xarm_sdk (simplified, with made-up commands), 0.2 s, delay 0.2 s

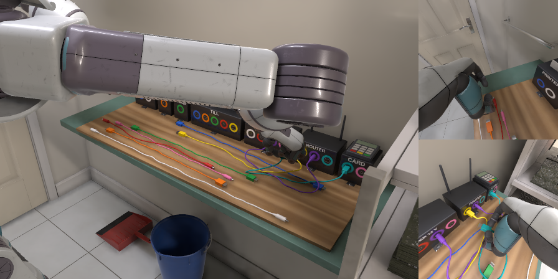R 673 -386 83, 24 23 -94, 36 -92 -13, 2, tips 26 43 133, 27 74 135, 9 56 78. L 558 331 149, 28 4 -96, 9 -100 -2, 11, tips 24 -36 133, 26 -81 135, 8 -54 93. Base. Camera -223 -839 730, 66 55 -51, 64 -77 0
right.set_servo_cartesian([673.0, -385.9, 83.3, -172.2, -17.9, 19.0])
right.set_gripper_position(14)
right.move_thumb(26.3, 42.8, 132.9)
right.move_index(27.2, 74.1, 134.9)
right.move_middle(8.9, 56.1, 78.0)
left.set_servo_cartesian([558.2, 330.5, 149.3, -179.0, -16.3, 4.8])
left.set_gripper_position(81)
left.move_thumb(24.1, -35.9, 133.3)
left.move_index(26.4, -80.6, 135.2)
left.move_middle(8.4, -54.4, 92.7)
base.move(0.0, 0.0, 0.0)

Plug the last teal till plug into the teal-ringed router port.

right.set_servo_cartesian([688.1, -469.4, 76.3, -172.1, -17.8, 2.0])
right.set_gripper_position(0)
right.move_thumb(27.9, 55.3, 126.9)
right.move_index(29.0, 62.6, 128.8)
right.move_middle(8.9, 56.1, 78.1)
left.set_servo_cartesian([558.3, 330.4, 149.1, -179.1, -16.3, 4.9])
left.set_gripper_position(79)
left.move_thumb(24.3, -36.4, 132.5)
left.move_index(26.4, -80.7, 135.3)
left.move_middle(8.4, -54.5, 92.8)
